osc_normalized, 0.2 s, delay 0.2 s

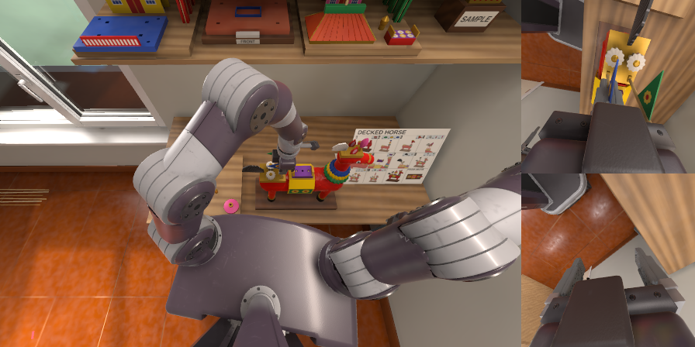R 218 -425 211, 2 -1 -100, 93 -36 2, 94. L 363 -13 312, -1 2 -100, 98 19 0, 7. Base. Camera 4 8 962, 45 8 -89, 17 -99 0

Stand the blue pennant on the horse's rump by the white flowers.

[0.000, 0.000, 0.000, 0.000, 0.000, 0.000, -1.00, 0.000, 0.000, 0.000, 0.000, 0.000, 0.000, 0.67, 0.000, 0.000, 0.000]
